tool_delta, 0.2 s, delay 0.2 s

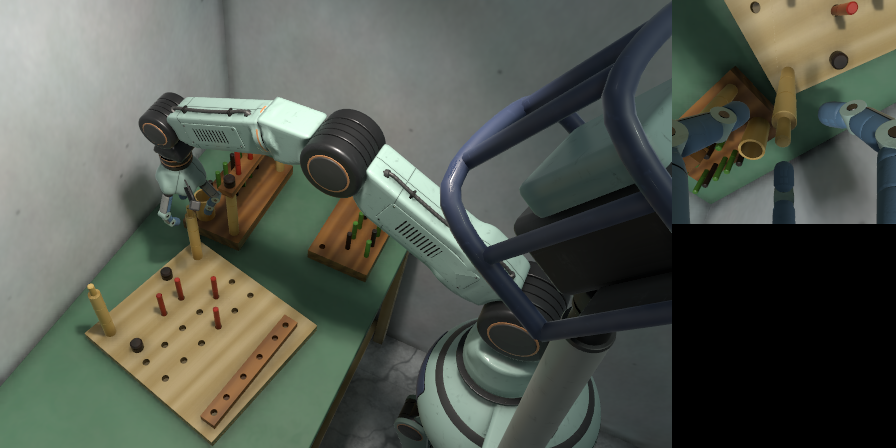R -231 1008 818, 2 100 5, -100 2 7, 60, tips 0 -38 147, 33 19 146, -33 19 147. Camera 1207, 6 78 62, 100 -7 0

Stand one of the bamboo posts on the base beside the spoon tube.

R501499534500500499490t500505500i496497500m505497500
